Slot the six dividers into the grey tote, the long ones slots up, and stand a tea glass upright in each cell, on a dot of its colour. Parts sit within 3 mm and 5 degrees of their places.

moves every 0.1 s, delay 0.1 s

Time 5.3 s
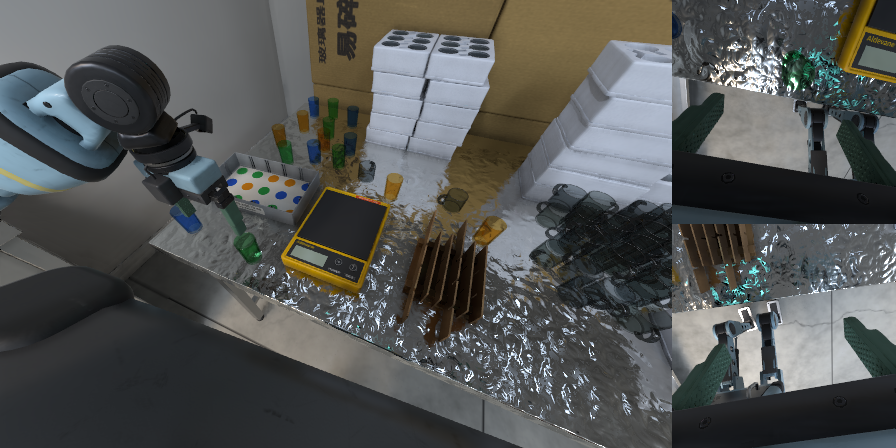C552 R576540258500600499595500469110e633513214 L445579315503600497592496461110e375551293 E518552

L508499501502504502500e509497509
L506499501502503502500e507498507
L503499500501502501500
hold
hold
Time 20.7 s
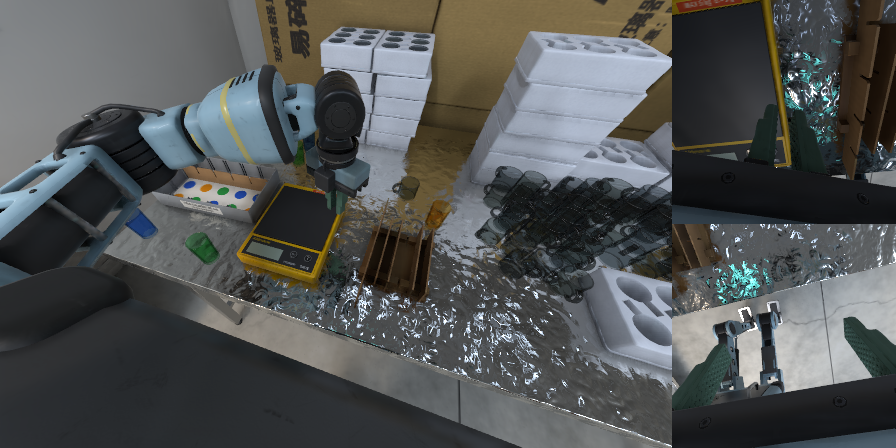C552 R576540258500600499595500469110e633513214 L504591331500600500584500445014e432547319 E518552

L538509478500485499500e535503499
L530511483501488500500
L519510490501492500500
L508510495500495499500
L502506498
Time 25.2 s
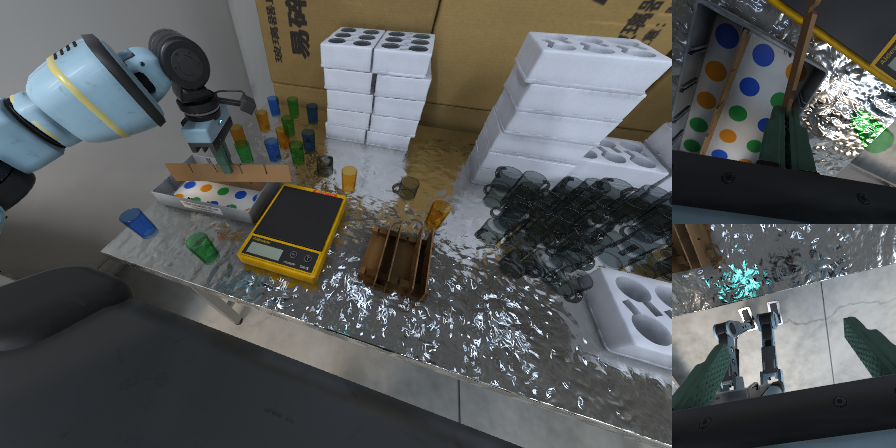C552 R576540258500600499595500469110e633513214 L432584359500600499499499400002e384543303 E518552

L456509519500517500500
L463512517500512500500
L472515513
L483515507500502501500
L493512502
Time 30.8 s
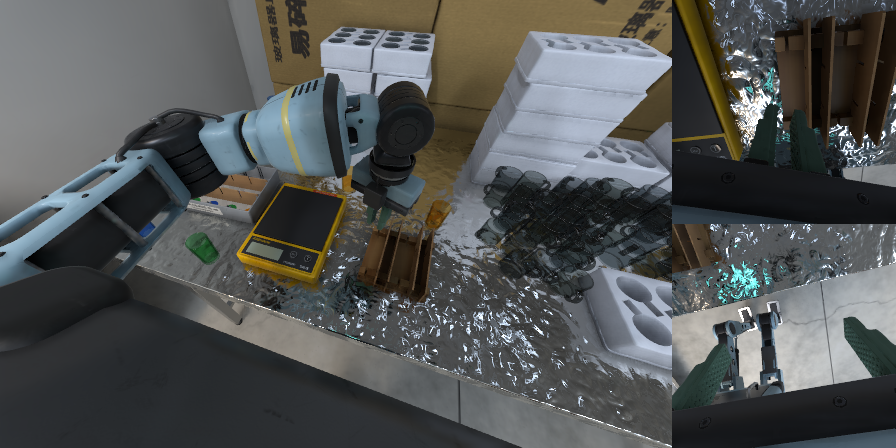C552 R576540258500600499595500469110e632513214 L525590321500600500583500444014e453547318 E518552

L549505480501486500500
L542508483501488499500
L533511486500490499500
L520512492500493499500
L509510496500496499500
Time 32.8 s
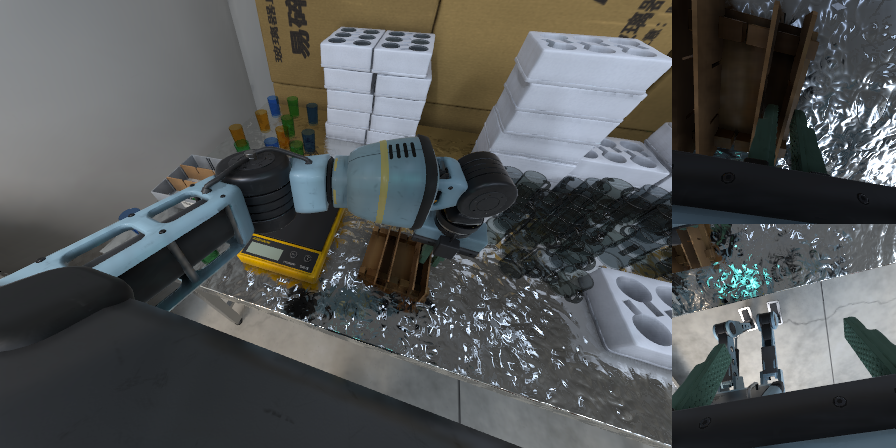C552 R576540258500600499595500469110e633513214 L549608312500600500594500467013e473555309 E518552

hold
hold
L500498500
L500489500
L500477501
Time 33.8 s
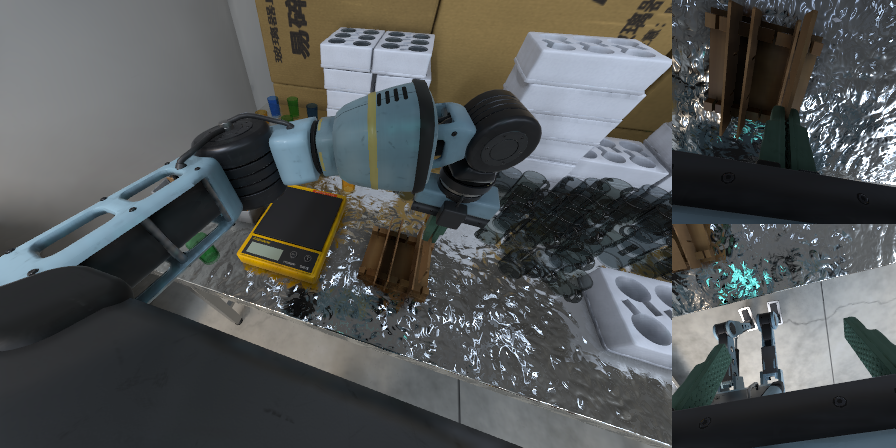C552 R576540258500600499595500469110e632513214 L539586317500600500595500468002e464545314 E518552

L453492524499499500500e454491514
L452496525500498501500e453488511
L452498525500498501500e453492508
L452500524e455498505
L452500525499499500500e457500502
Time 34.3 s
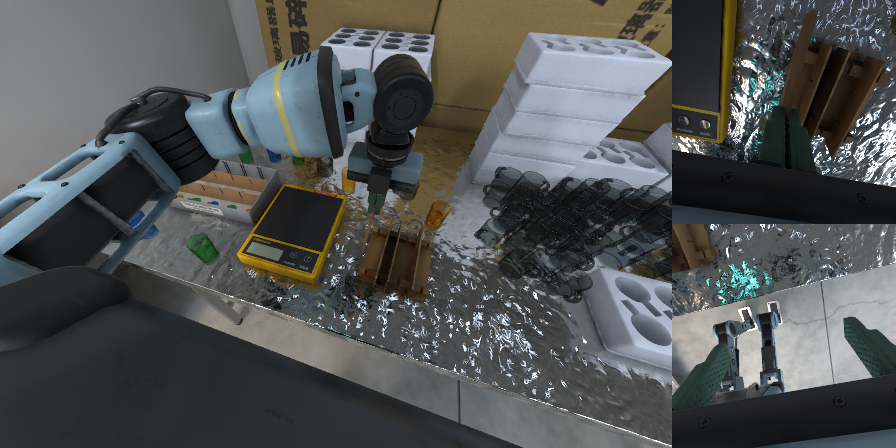C552 R576540258500600499595500469110e633513214 L513584330500600500596500470002e438541320 E518552

L452499525500498500500
L452500525
L452501524500499501500
L452501525499499501500
L453500525
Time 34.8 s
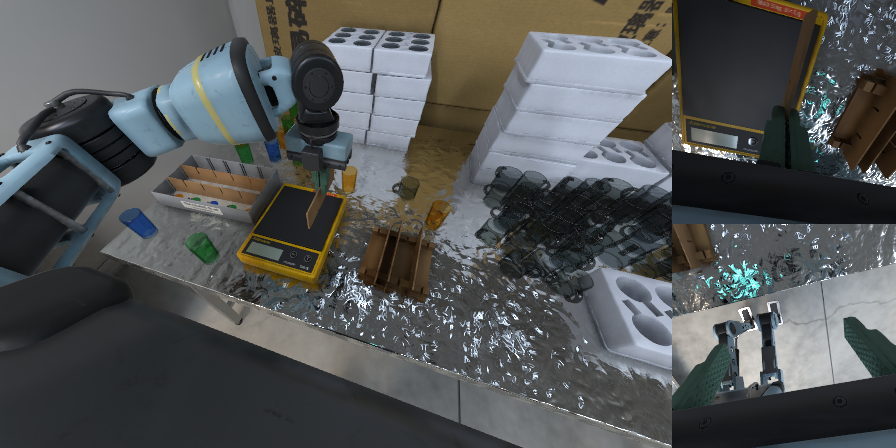C552 R576540258500600499595500469110e633513214 L485584343500600500596500473002e415543317 E518552

L452500525500498500500e466496490
L451500525
L452500525500499500500
L453501524500499501500
L453502525500498501500
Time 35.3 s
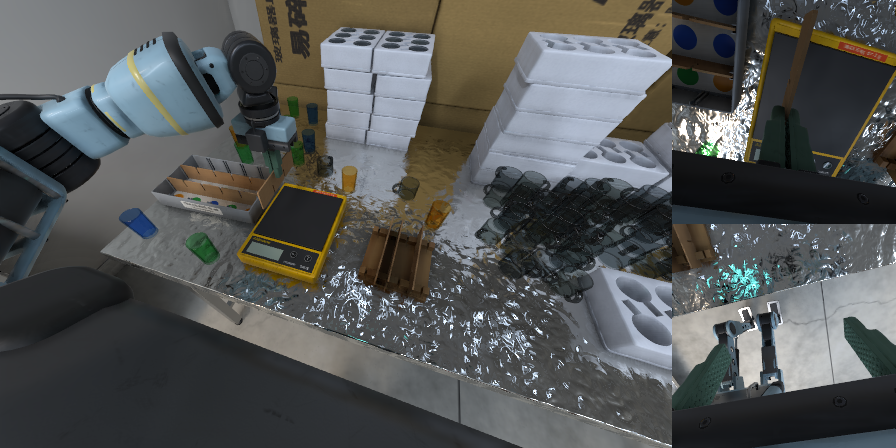C552 R576540258500600499595500469110e633513214 L461584356500600500597499475002e401542313 E518552

L452505525
L453508524500499500500
L462513519500499500500e488501493
L471516515e491502494
L483515509e495503497
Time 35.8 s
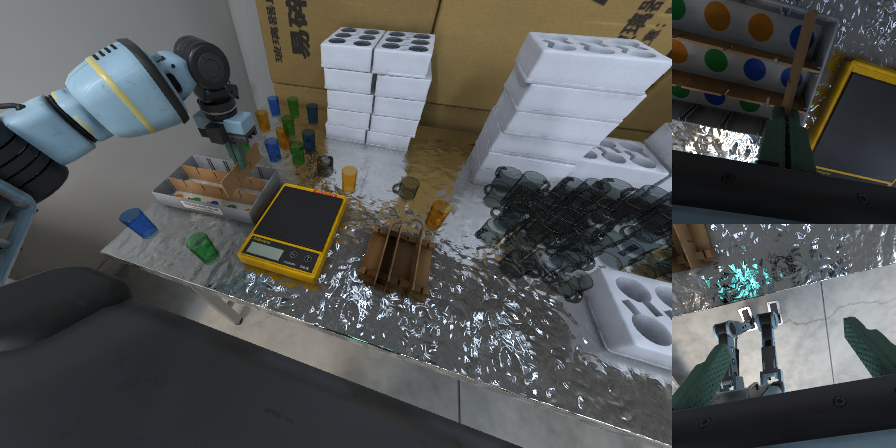C552 R576540258500600499595500469110e633513214 L437589367500600499597500477002e392543308 E518552

L493512504
L499506501
hold
L500500500
hold
L500501500
L501505499501500499500
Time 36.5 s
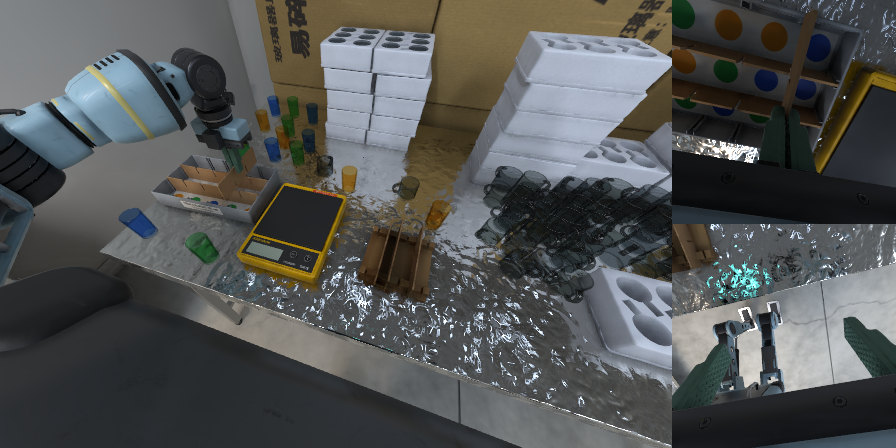C552 R576540258500600499595500469110e633513214 L434592369500600500597500477002e391544307 E518552

L501509498501500498500
L500509499
L500507500
L501509500
L500512500
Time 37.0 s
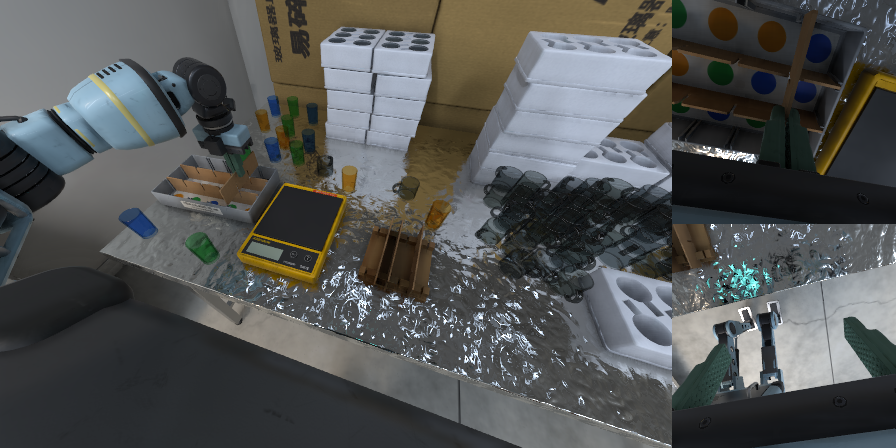C552 R576540258500600499595500469110e633513214 L434596369502600501597499477002e390546306 E518552

L500509500
L500503500
hold
hold
L500507500
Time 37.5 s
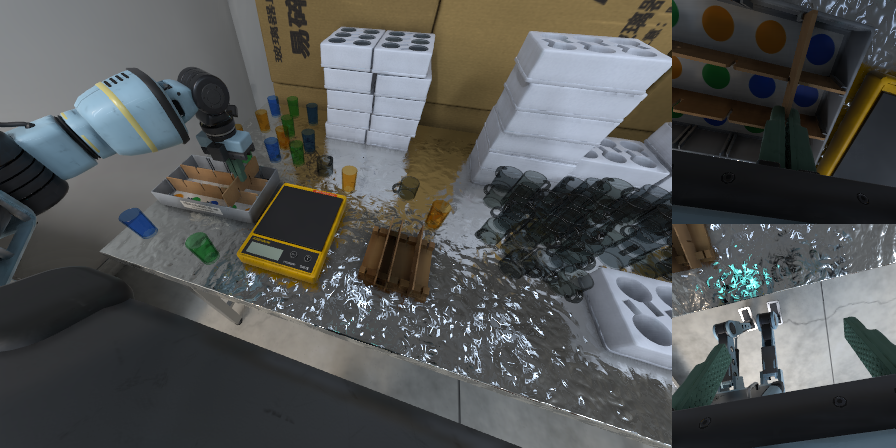C552 R576540258500600499595500469110e633513214 L434599369502600501597499477002e390547306 E518552

L500514500
L500516500
L500515500
L501513500
L500509499
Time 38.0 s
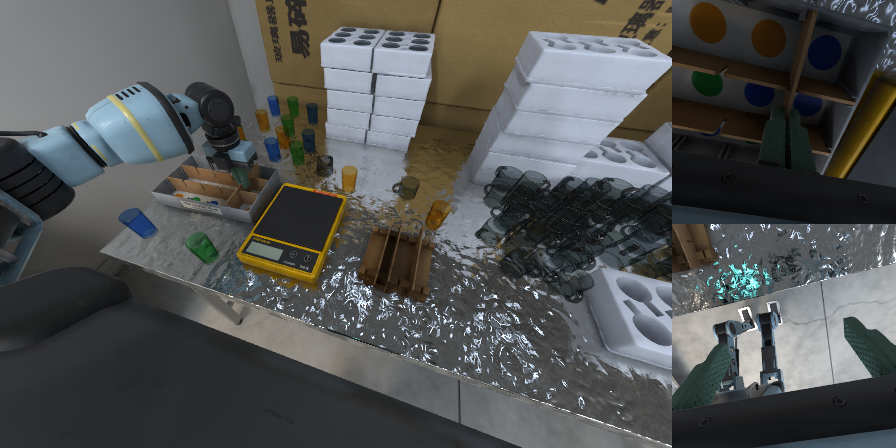C552 R576540258500600499595500469110e633513214 L434607369501600501597499477002e390550306 E518552

L500506500
L500504500500500500512
hold
hold
hold
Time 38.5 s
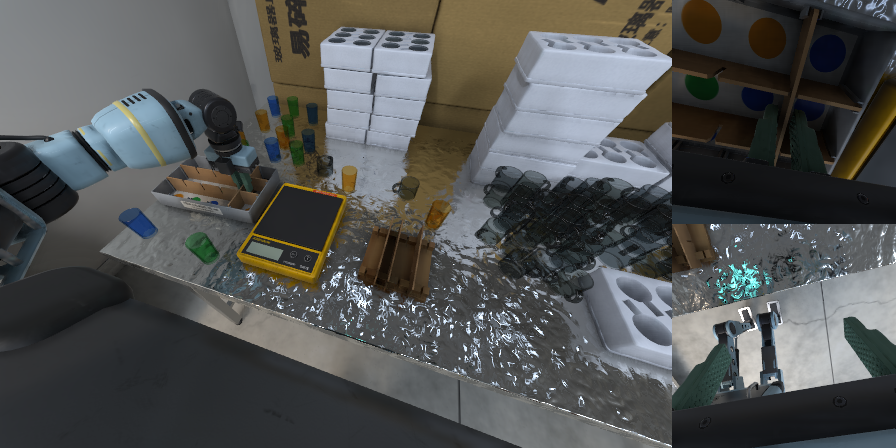C552 R576540258500600499595500469110e633513214 L434609369501600501597499477014e390551306 E518552

L500498500
L500488500
L502476499
L511467495e501486502
L521465489500501500500e504485504
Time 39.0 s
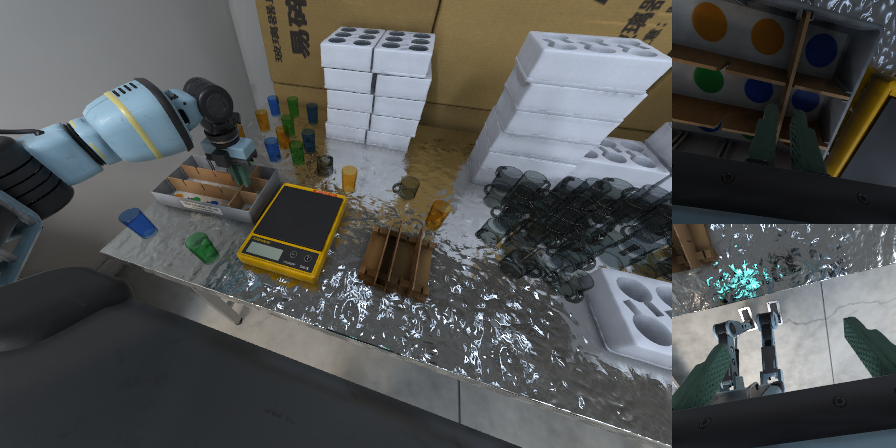C552 R576540258500600499595500469110e633513214 L436600368502600501597499477014e390548306 E518552

L533472483e508489506
L543482478500501501500
L546490476500502501500
L547495476
L548498475
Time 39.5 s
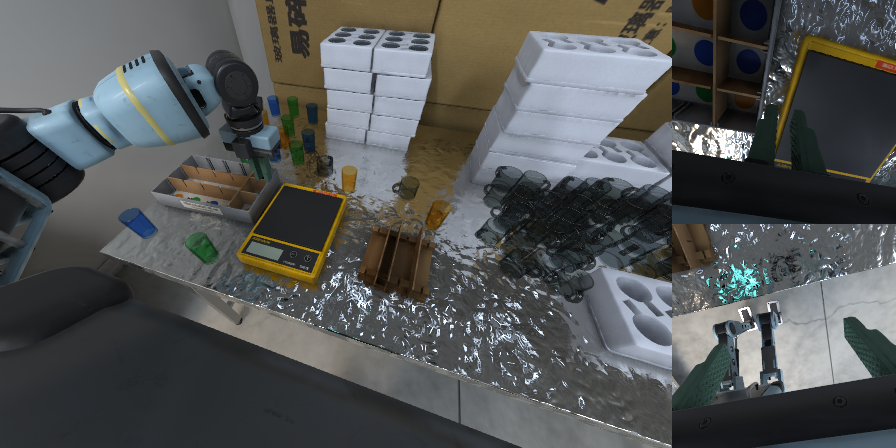C552 R576540258500600499595500469110e633513214 L459590356501600501597500475014e398545311 E518552

L548499475500501500500e525499511
L547500475500502500500
L547500475
L548500475499501499500
L547500476500502500500
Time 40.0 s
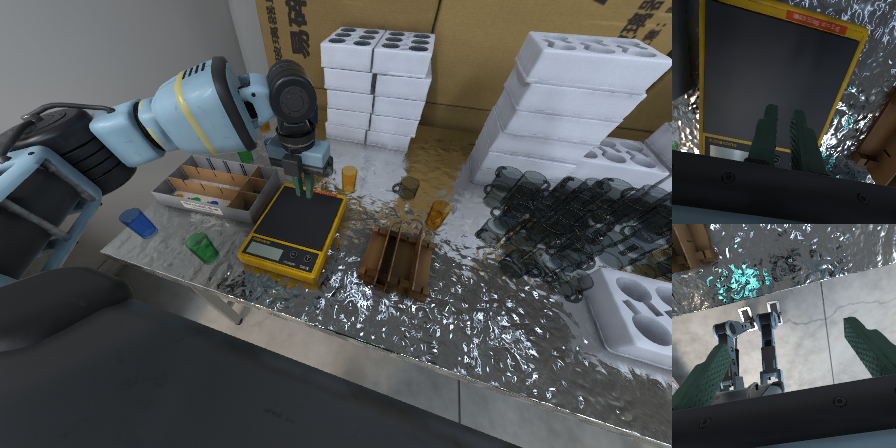C552 R576540258500600499595500469110e633513214 L486590342501600500596499473014e415546317 E518552

L547500476500502500500e538499507
L548500475e539499505
L548500475500501500500e541500503
L547501475e543499501
L547500476500501500500e544499498
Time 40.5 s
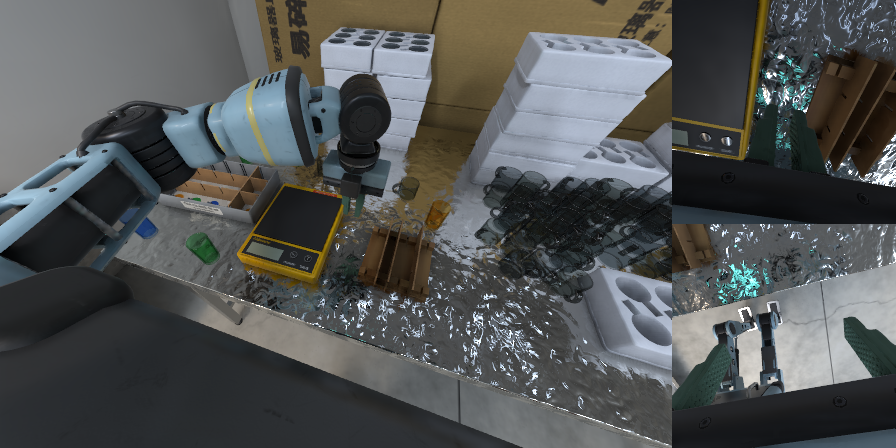C552 R576540258500600499595500469110e633513214 L513591329500600500595500470014e438545320 E518552

L548501475500502500500e545500495
L548503475e546501492
L546506476500501499500e544501490
L539509479500501499500
L530512484
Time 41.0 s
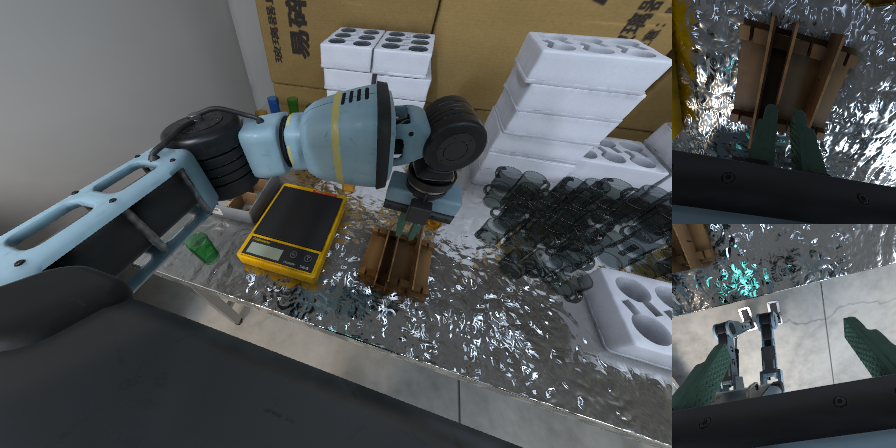C552 R576540258500600499595500469110e632513214 L536593317500600500595500468014e458546316 E518552

L519512490500501500500
L508510496
L502506499
hold
hold
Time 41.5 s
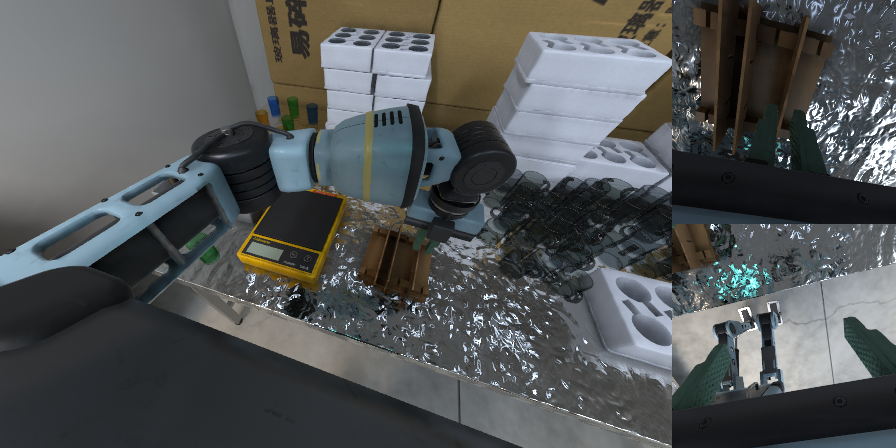C552 R576540258500600499595500469110e633513214 L543598314500600500594500467014e467548313 E518552

L501507500
L501515500500501499500
L501519500
L500518500
L500515500
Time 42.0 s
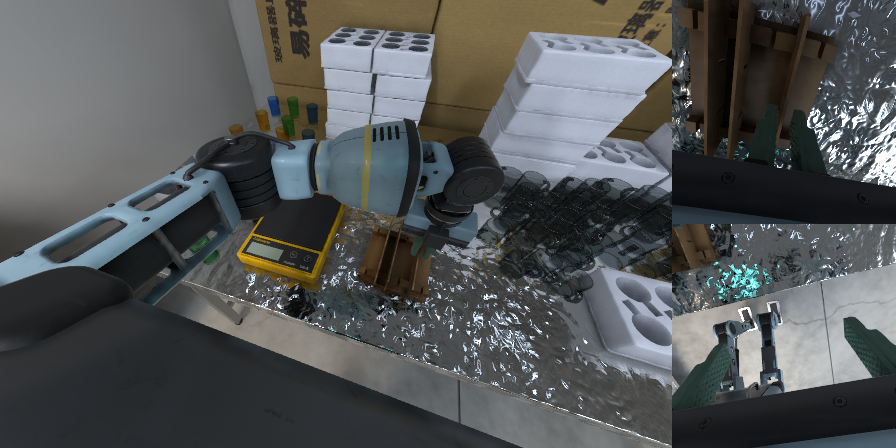C552 R576540258500600499595500469110e633513214 L543605314500600500594500466014e467553312 E518552

L500510500
L500506500
hold
hold
L500499500500500500486
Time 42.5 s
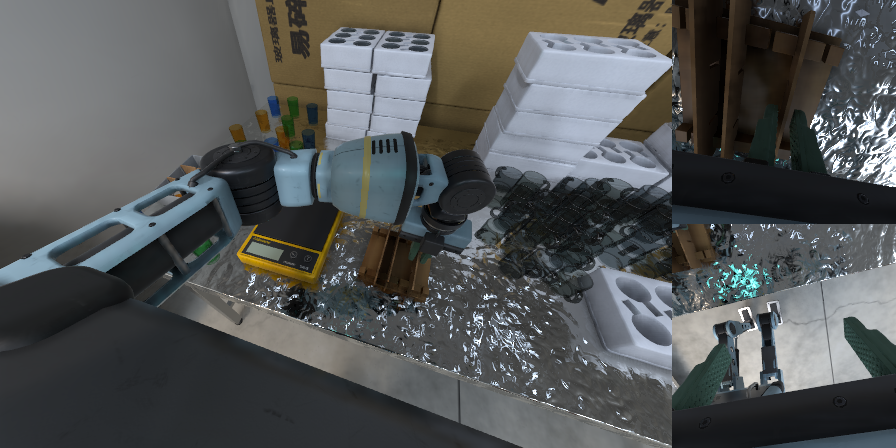C552 R576540258500600499595500469110e633513214 L543608314500600500594500466014e467554312 E518552

hold
L500500500
hold
L500498500
L500489500
L500477500e501486502
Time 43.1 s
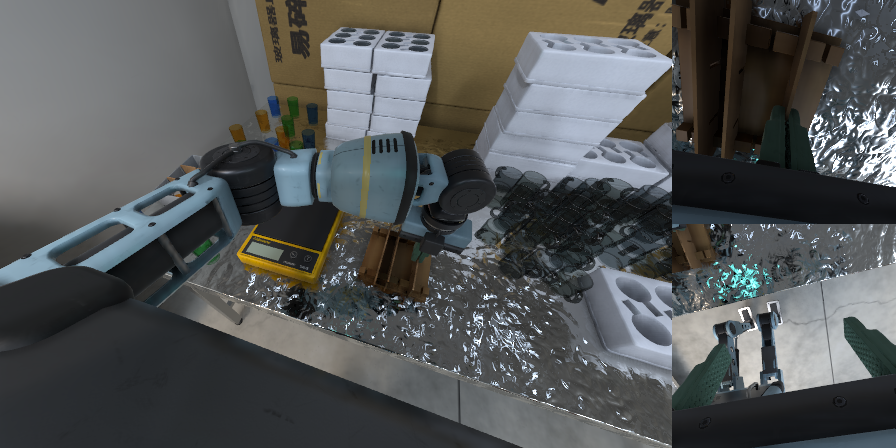C552 R576540258500600499595500469110e633513214 L543607314500600500594500466002e467553312 E518552

L498464501e499477504
L493456504
L479462510500499501500
L465472518
L456484522499499500500
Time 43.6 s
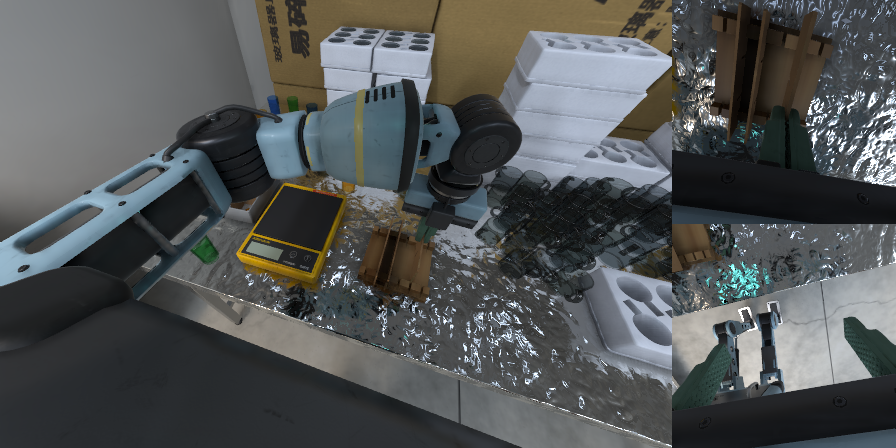C552 R576540258500600499595500469110e632513214 L539589316500600501594500467002e463544315 E518552

L453491523500498500500
L453496523e454499507
L453499523499499501500e455499504
L452500524499499501500e456499502
L452500524500499501500
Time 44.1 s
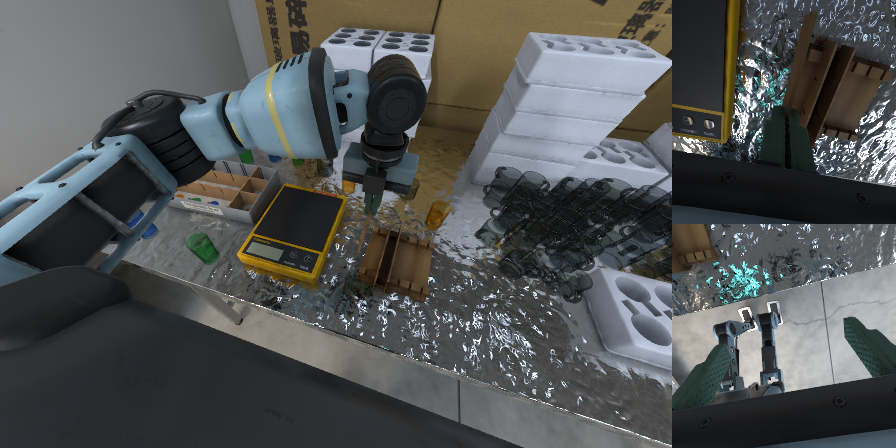C552 R576540258500600499595500469110e633514214 L511584329501600500595499470002e434543320 E518552

L453499524500498500500
L453500523
L453501523500499501500
L453501523500499501500e463498491
L453500524e465496490
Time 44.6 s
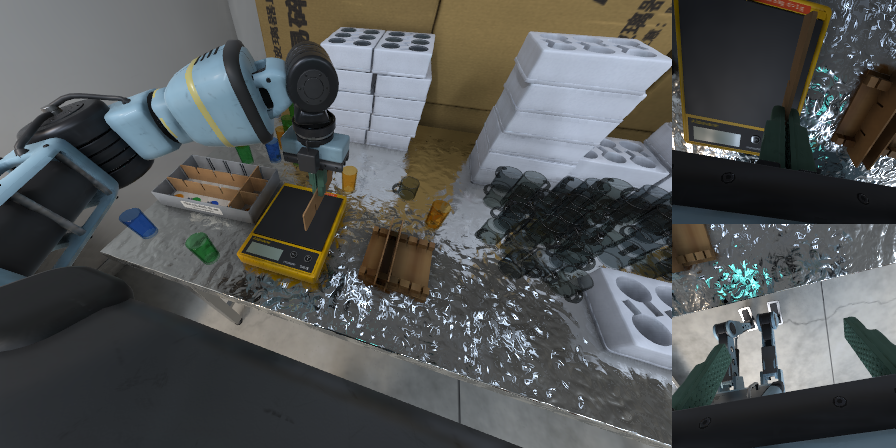C552 R576540258500600499595500469110e633513214 L484584342500600500596500472002e412543316 E518552

L453500524500498500500
L452500523
L453500523
L453500523500499501500
L453500523500498501500
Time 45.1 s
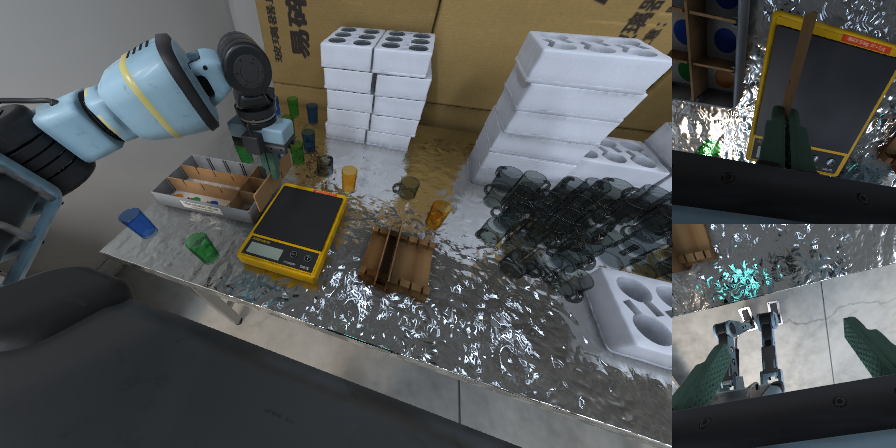C552 R576540258500600499595500469110e633513214 L458584355501600500596500474002e396543310 E518552

L453501524500498500500e482496490
L453503524e484497490
L453505523500499500500e487498492
L455510522
L463514518500499501500
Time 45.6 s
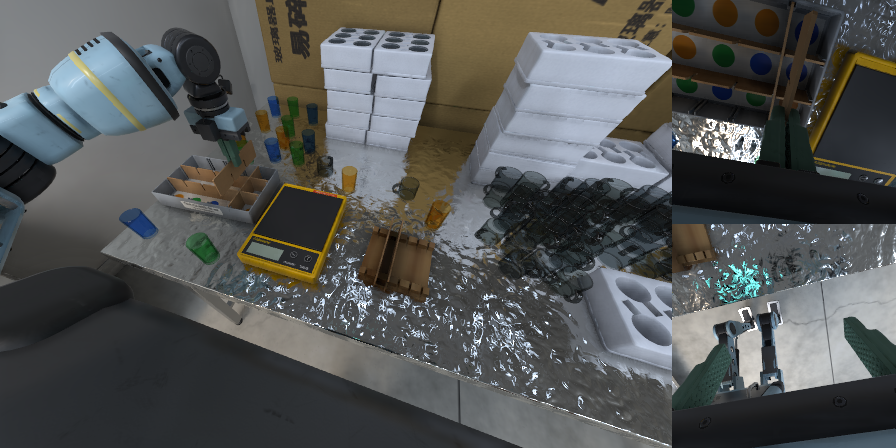C552 R576540258500600499595500469110e633513214 L431585367501600500597499476002e388542305 E518552

L473516514
L484516508
L494511503501500500500
L499506501
L500502500
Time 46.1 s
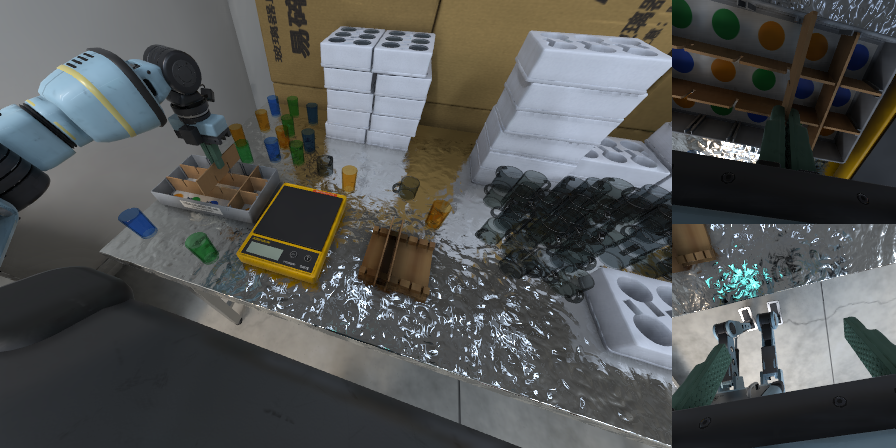C552 R576540258500600499595500469110e633513214 L421592372500600500597500477002e387544304 E518552

hold
hold
L500503500500500499500
L500507500500500498500
L499508500
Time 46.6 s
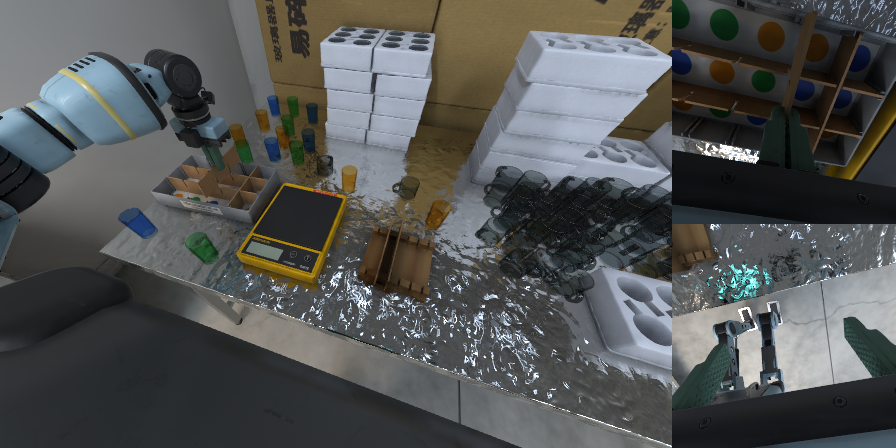C552 R576540258500600499595500469110e632513214 L420594372501600500597499477002e386545304 E518552

L499507499
L500509499
L501512500
L500508500
L500503500
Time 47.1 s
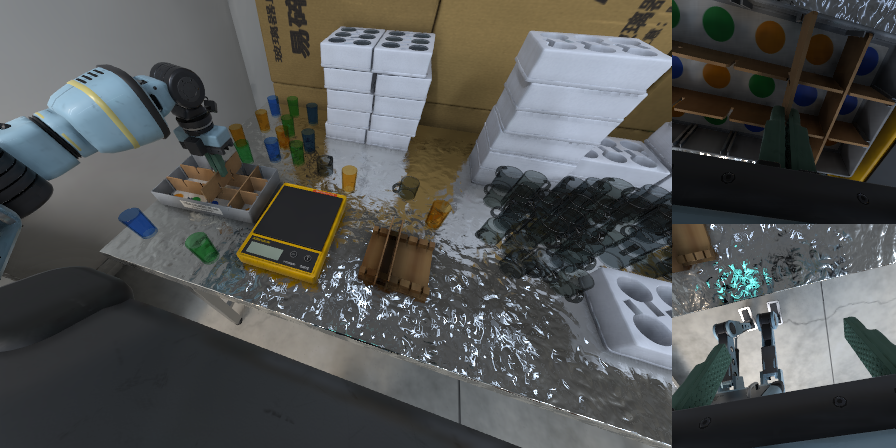C552 R576540258500600499595500469110e633513214 L420599372501600500597499477002e386547304 E518552

hold
hold
L500507500
L500514500
L500516500
L500515500501500500500
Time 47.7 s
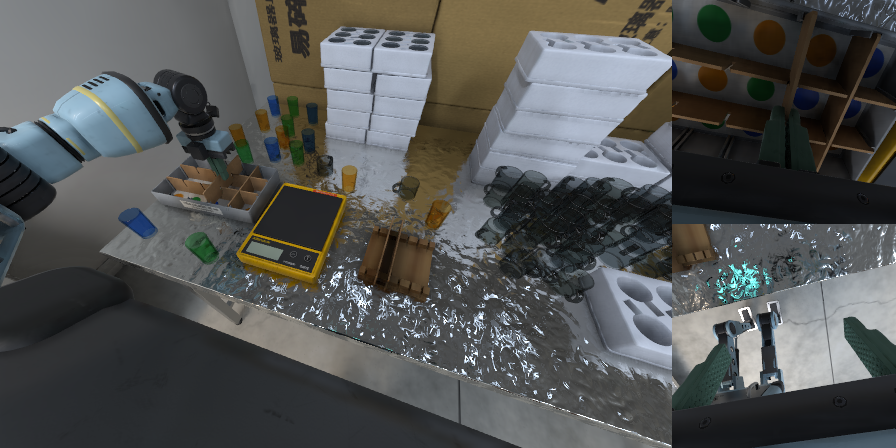C552 R576540258500600499595500469110e632513214 L420603372502600500597499477002e386549303 E518552

L500513500
L500509499
L501506500
L500504500500500500512
hold
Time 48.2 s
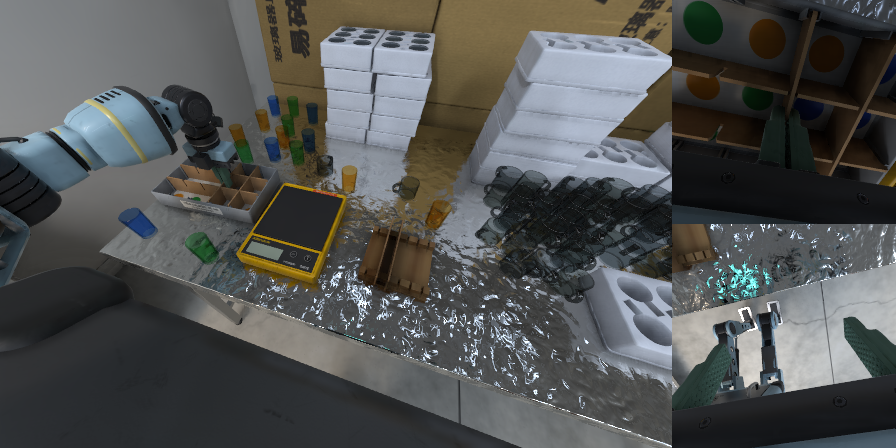C552 R576540258500600499595500469110e632513214 L420608372501600501597499477002e386551303 E518552

hold
hold
L500497500
L500488500
L502477499e499488501
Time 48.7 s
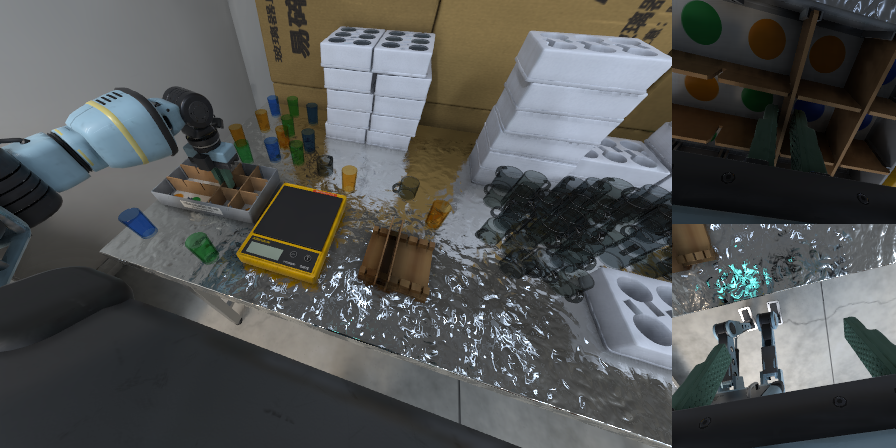C552 R576540258500600499595500469110e632513214 L420608372501600501597499477014e386550303 E518552

L512468494
L523464489500501500500
L535472483
L543482478500501501500
L547491476499501501500
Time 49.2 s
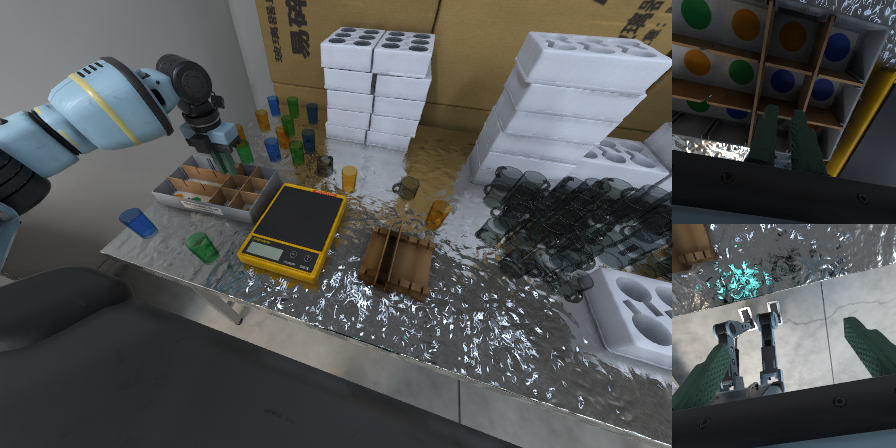C552 R576540258500600499595500469110e633513214 L430593368502600501597499476014e387545304 E518552

L549495476499502500500e514498509
L549498476
L548499476500501500500
L549500475
L549500475500502500500
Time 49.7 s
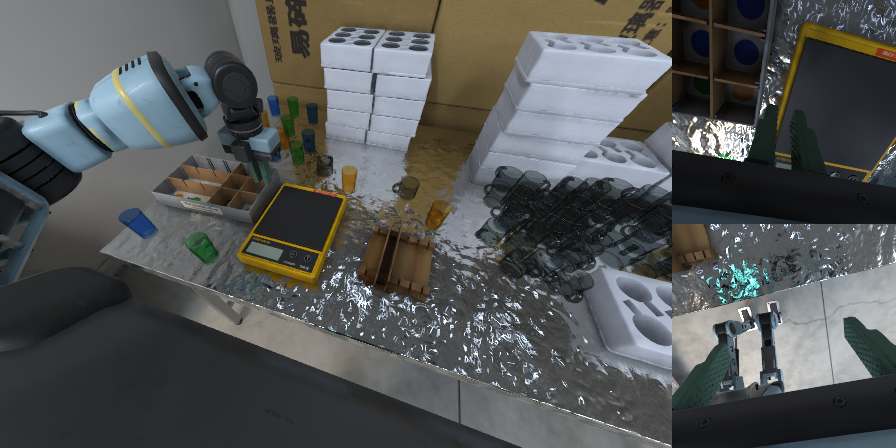C552 R576540258500600499595500469110e633513214 L460590353501600501596500474014e398546311 E518552

L548500476e529501512
L548500476e532499512
L549500476500501499500e534499511
L549500476500502500500
L549500475500502500500
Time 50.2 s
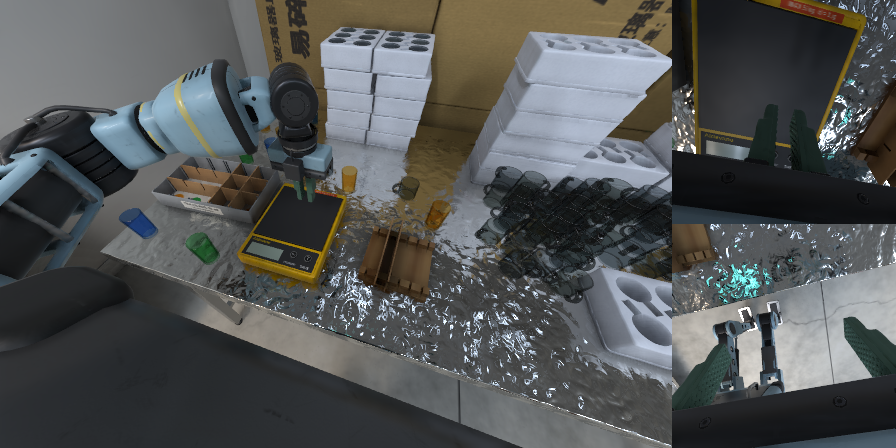C552 R576540258500600499595500469110e633513214 L487590340501600501596500471014e417546318 E518552

L548501476
L548501476500501500500
L549501475500502500500e545497502
L549503475
L547505476500501499500
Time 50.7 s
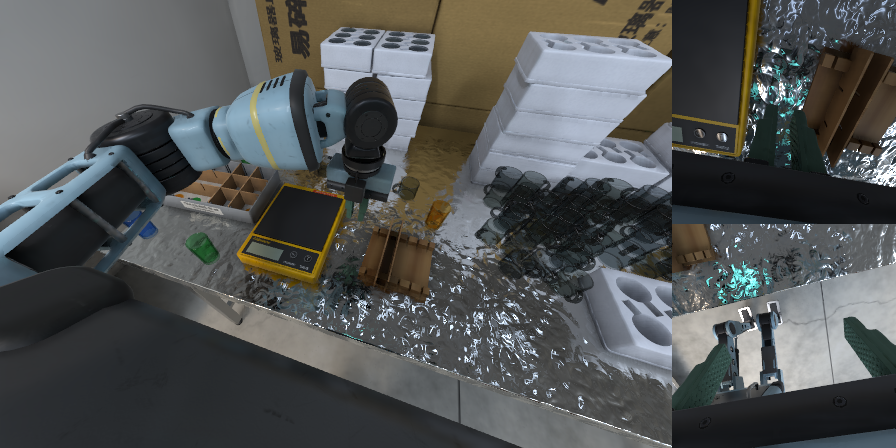C552 R576540258500600499595500469110e632513214 L515591326500600500595500468014e442546319 E518552

L540509480500502499500
L532512484
L520512490
L509510495
L502505499500500500500
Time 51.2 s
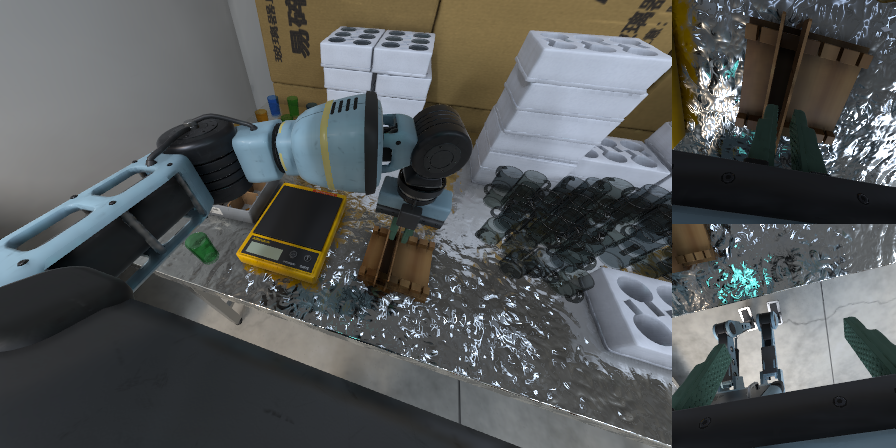C552 R576540258500600499595500469110e632513214 L531595318500600500594500467014e456549317 E518552

hold
L500500500
hold
L500502500
L500509500
L499516500500501500500
